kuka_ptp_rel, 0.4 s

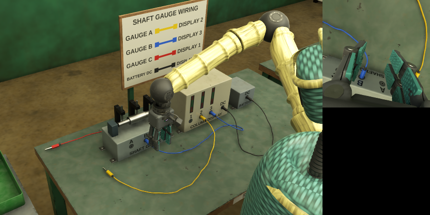R joints 127 38 57 121 -71 -70 82, 615 -105 988, 3 -2 -100, 18 98 -2, 48. Torso joints 586. Base. Camera -47 740 1869, 51 -65 -56, -78 -63 2

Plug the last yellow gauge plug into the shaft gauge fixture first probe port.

PTP_REL {A1 -4.23, A2 -10.42, A3 2.79, A4 -8.46, A5 1.92, A6 1.67, A7 0.17}
